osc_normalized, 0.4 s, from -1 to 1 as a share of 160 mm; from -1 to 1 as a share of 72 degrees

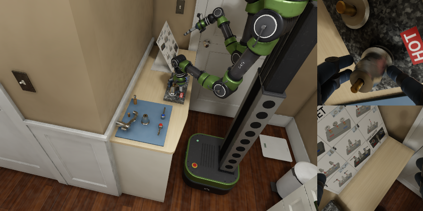R 390 -467 317, 46 -45 -77, -71 -71 0, 126, tips 0 -75 146, 12 74 147, -12 74 147. L 442 -40 80, 30 -20 -93, -78 52 -36, 48, tips 0 33 146, 12 -32 146, -12 -32 146. Base. Camera 333 1028 988, 13 -69 -71, -97 -24 5

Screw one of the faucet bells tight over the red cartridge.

[0.000, 0.000, 0.000, 0.000, 0.000, 0.000, -1.00, 0.000, 0.000, 0.000, 0.000, 0.000, 0.000, 0.000, 0.000, 0.000, 0.002, -0.024, 0.000, 0.005, -0.001, 0.653, 0.25, 0.000, 0.000, 0.000, 0.000, 0.000, 0.000, 0.000, 0.000, 0.000, 0.000, 0.000, 0.000]
